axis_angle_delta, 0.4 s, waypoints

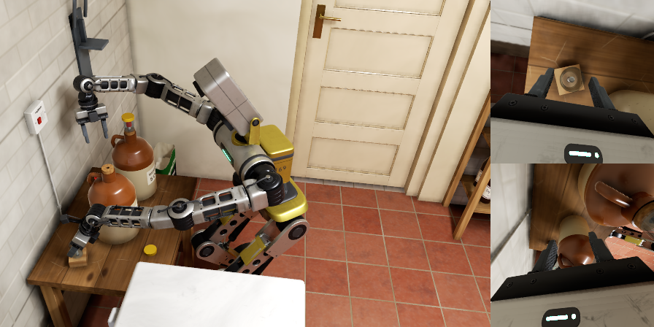R 517 -316 942, -2 24 -97, -100 -9 0, 60. L 679 -27 699, 43 -29 -85, -56 -83 0, 66. Base. Camera 638 1208 1984, -35 -70 -62, -91 41 5

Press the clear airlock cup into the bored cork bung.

right position: 0.0 0.0 0.0
left position: 0.0 0.0 -0.2; rotation: 0.66 -0.54 0.52 0.1; gripper: 2.6
base: 0.0 0.0 0.0
